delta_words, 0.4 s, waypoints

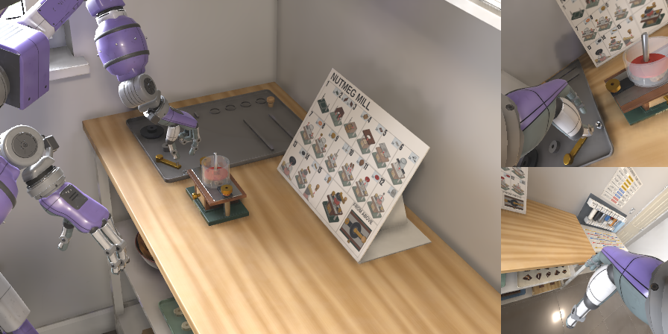R -275 856 1076, 0 100 0, 94 0 -35, 96, tips 15 -12 123, 21 106 124, 4 106 125, -13 107 122. L -171 1050 1721, 0 100 -1, -87 0 -49, 14, tips 15 -26 124, 15 -68 125, 6 -43 74, -10 -40 66. Base. Camera 1120, 0 54 84, 100 0 0

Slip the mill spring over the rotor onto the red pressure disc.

R right 0 L left 3 down 7 away 5 tipaway 0 close 1t500500500i500501500m500500500r500499499 B500500500
